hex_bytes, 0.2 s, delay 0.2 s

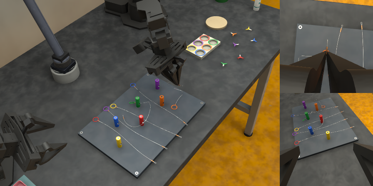R -247 626 465, 65 58 49, 57 6 -82, 66. L 61 699 705, 25 95 -19, -62 0 -78, 1. Camera 819, -5 72 69, 100 7 0

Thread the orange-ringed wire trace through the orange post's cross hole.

8008008008008008000007587F28797D17E7896FFF
